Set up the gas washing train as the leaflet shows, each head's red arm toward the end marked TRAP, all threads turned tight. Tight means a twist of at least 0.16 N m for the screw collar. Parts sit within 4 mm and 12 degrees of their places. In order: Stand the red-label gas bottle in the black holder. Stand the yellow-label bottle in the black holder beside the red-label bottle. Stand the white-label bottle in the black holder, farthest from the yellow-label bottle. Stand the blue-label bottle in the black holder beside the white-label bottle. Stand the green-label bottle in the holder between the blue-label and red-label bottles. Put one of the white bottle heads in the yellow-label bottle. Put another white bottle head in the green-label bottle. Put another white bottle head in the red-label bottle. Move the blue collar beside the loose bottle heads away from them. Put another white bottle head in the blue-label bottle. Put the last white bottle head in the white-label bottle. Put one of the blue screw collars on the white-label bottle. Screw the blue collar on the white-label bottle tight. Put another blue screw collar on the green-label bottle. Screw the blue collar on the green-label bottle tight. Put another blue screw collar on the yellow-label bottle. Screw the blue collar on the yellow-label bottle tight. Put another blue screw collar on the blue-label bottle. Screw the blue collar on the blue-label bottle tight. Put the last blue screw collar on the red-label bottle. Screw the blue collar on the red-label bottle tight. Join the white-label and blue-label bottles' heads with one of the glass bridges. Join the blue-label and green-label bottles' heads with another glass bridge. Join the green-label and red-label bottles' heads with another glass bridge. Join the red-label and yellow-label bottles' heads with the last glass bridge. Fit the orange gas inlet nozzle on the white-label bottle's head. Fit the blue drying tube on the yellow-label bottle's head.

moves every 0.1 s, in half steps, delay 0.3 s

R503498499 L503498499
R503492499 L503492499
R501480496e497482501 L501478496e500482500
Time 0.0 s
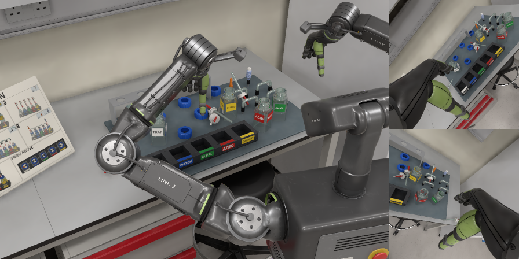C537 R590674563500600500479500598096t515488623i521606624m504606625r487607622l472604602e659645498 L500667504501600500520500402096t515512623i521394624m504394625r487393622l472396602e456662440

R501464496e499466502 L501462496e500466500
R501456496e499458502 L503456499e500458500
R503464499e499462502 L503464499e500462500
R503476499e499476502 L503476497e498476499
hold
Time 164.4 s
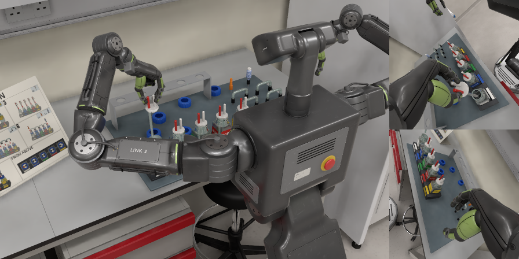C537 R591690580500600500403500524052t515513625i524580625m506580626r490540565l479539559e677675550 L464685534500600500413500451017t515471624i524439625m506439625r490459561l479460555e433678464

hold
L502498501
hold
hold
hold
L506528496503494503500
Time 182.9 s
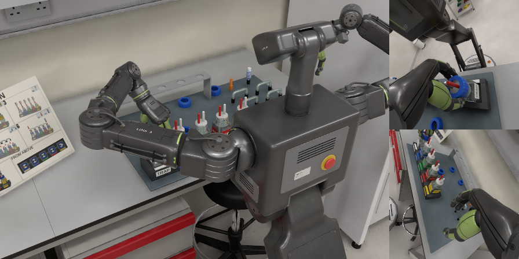C537 R591689580500600500403500524052t515513625i524580625m506580626r490540565l479539559e677675550 L465723535501600502423500564047t516485625i524422625m506423625r490458556l478458551e436673479

L498498495498568504500
L497498497498526504500
L495498496
hold
hold
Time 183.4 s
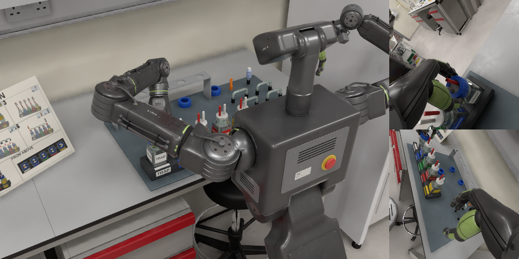C537 R592690580500600500403500524052t515513625i524580625m506580626r490540565l479539559e677675550 L466723535501600500495500600047t516485625i524422625m506423625r490458556l478458551e443662492

hold
hold
L500498496
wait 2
Lt499488498i499506499m501505499r500499500
Lt500496500i500502500m500502500
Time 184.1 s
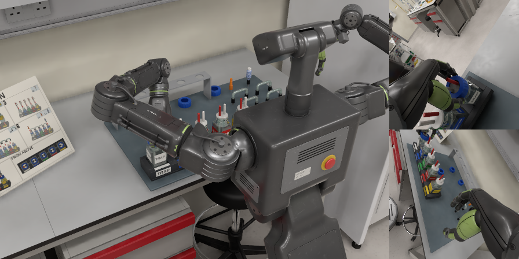C537 R592690580500600500403500524052t515513625i524580625m506580626r490540565l479539559e677675550 L466723534501600500496500600047t516485625i524422625m506423625r490458556l478458551e443661493

Lt500501500i500499500m500499500r500501500
Lt500503500i500497500m500497500r500501500
Lt500504500i500495500m500495500
Lt500505500i500494500m500494500r500501504l500502504
Lt500503500i500497500m500496500l500501503
Lr500501507l501502506
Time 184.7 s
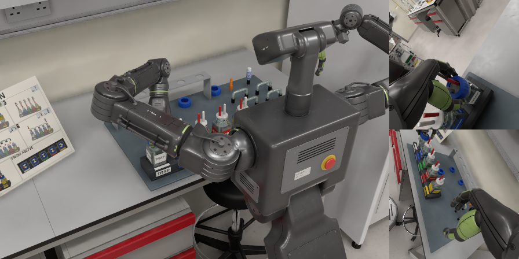C537 R592690580500600500403500524052t515513625i524580625m506580626r490540565l479539559e677675550 L466723534501600500496500600051t516487625i524420626m506421625r490458556l478458551e443661492

L499498497500492500500l501501504
L499494497500452500500i499500500r500500504l500500503e495496487
L497492497500410500500r500500502l500500502
L497490497500390500500r500500502e479502454
L498492495500386500500e475504439
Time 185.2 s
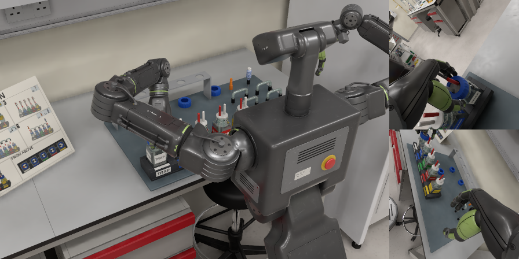C537 R592690580500600500403500524052t515513625i524580625m506580626r490540565l479539559e677675550 L466723534501600500494500600060t515491625i524415625m506416625r490460563l479461557e443662492

L497490497500386500500l501500501e474504425
L499490497500388500500e476504411
L499492497501386503500l500500501e479506403
L499492497501386503500e485506395
L500494496502386501500e493506396
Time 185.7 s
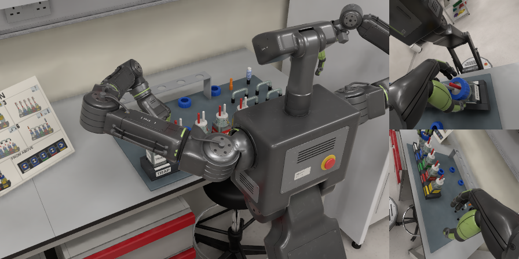C537 R592689580500600500403500524052t515513625i524580625m506580626r490540565l479539559e677675550 L465721534501600500414501551061t515491625i523415625m506416625r490460566l479461559e438662479

L502496496502388501500
L501496498502398501500
L501496498502408501500
L503498499502414501500e508502447
L503498499502420501500
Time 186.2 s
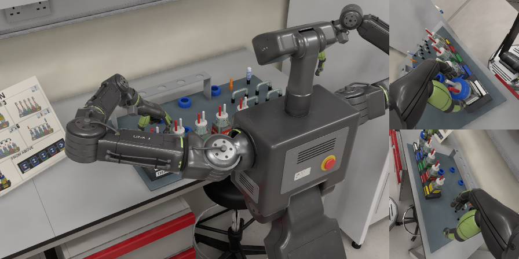C537 R592690580500600500403500524052t515513625i524580625m506580626r490540565l479539559e677675550 L465720534500600499414499449061t515491625i523415625m506416625r490460566l478461560e435663452

L503498499502424501500e502518477
L503500499500422500500e496532494
L500502500500420500500e493524510
L498502499500420500500
L500502500500416500500
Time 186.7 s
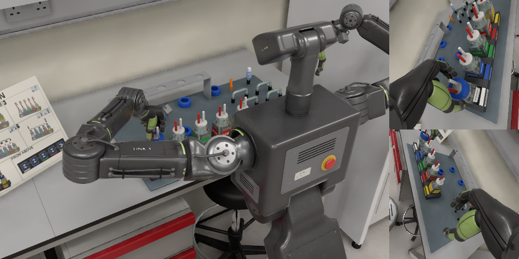C537 R592689580500600500403500524052t515513625i524580625m506580626r490540565l479539559e677675550 L465720534500600500476500403061t515491625i523415625m506416625r490460566l478461560e436666439

L499502502501410503500
L499504502499402502500
L500506500499394502500e507452621
L498504499499402502500
L498500499498442504500
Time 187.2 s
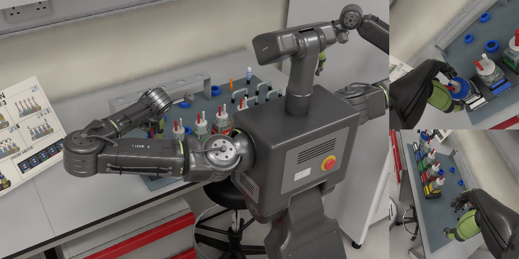C537 R592689580500600500403500524052t515513625i524580625m506580626r490540565l479539559e677675550 L465721534501600500552500415061t515491625i523415625m506416625r490460566l478461560e435666449

L499500497
hold
hold
hold
hold
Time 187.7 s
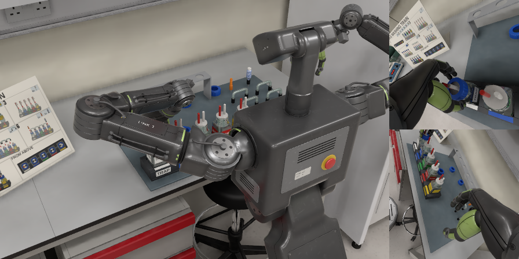C537 R592690581500600500403500524052t515513625i524580625m506580626r490540565l479539559e677675550 L465722535500600500593500463061t515491625i523415625m506416625r490460566l478461560e437659470

L500500500
hold
hold
Lt500498500i500502500m500502500
Lt500488500i500512500m500512500
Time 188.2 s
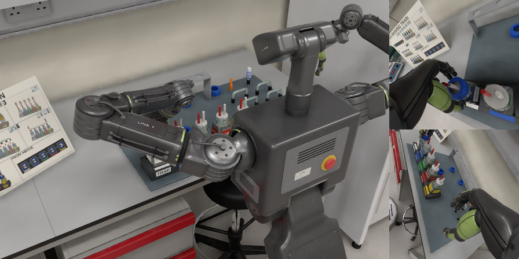C537 R592690580500600500403500524052t515513625i524580625m506580626r490540565l479539559e677675550 L465722534500600500593500463061t515491625i523415625m506416625r490460566l478461560e437658471

hold
Lt499490500i500507500m500505500
Lt500493499i500502500m500503499l501500499
Lt501480496i499508498m500509497r500500497l501500497
L501498498501502498500t502469492i499514497m500515495
L501500498501534498500t502469492i499515497m500516495r500500497l501500497
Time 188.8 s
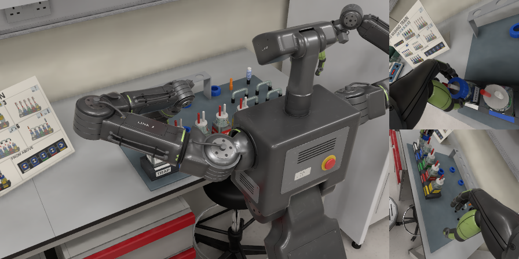C537 R592690580500600500403500524052t515513625i524580625m506580626r490540565l479539559e677675550 L465722534500600500593500463049t515486625i524423626m506422626r490460566l478461560e437658471

L501500498501578498500t502467492i498518497m500518495r500500497l500500498
L500500496501600498500l500500498e489536386
L500500496503600499500r500500497l500500498
L502500496503594499500t503467491i498516497m500517495r500500497l501499498
L503500499503588499500
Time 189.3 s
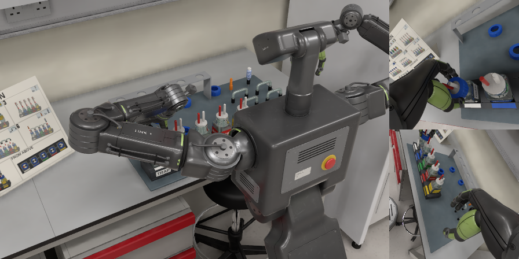C537 R592690580500600500403500524052t515513625i524580625m506580626r490540565l479539559e677675550 L465722535501600499573499431046t515485625i524423625m506423625r490460561l479461556e435662461

L503500499501582498500r500499498l500499498
L501500498501578498500
L501500498500578500500
L501500498502578501500t502467491r499499499l500499499
L501500498502582501500
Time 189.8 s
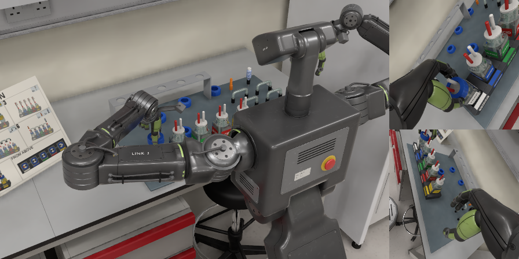C537 R592689580500600500403500524052t515513625i524580625m506580626r490540565l479539559e677675550 L465722534500600500497500400046t516485625i524423626m506423625r490459558l479459553e435671440

L501500498500588500500e490518543
L500500500501592498500r500499499
L501500498501600498500
L503500499500610500500
L503500499500614500500
